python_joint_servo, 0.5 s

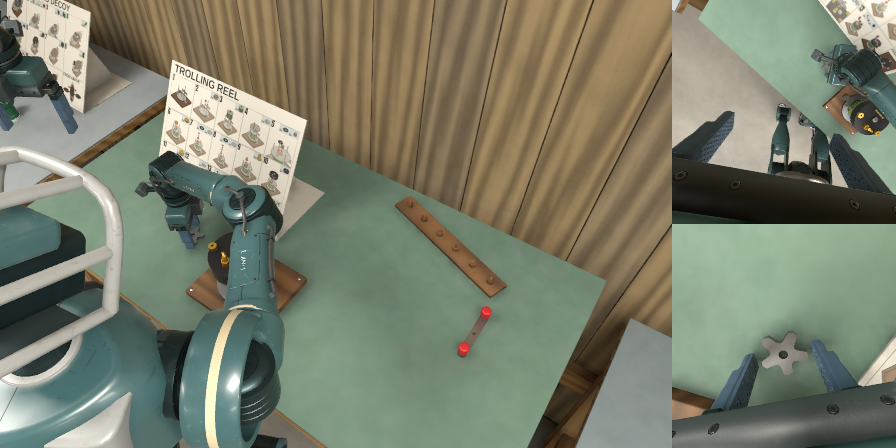R joints 87 -7 -108 51 -82 75 -41, 530 56 19, 0 -1 -100, 99 13 0, 63. L joints 147 33 -122 81 -46 102 -140, 438 208 415, -1 0 -100, 0 -100 0, 110. Torso joints 372. Base. Camera -223 -403 990, 64 9 -77, 11 -99 -3
right.servo_j([1.512, -0.117, -1.877, 0.884, -1.426, 1.310, -0.709])
right.gripper.move(0.063)
left.servo_j([2.565, 0.573, -2.126, 1.419, -0.795, 1.779, -2.449])
left.gripper.move(0.110)
torso.move(0.372)
base.move(0.000, 0.000, 0.000)

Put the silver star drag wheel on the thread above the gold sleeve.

right.servo_j([1.501, -0.120, -1.881, 0.877, -1.431, 1.302, -0.712])
right.gripper.move(0.046)
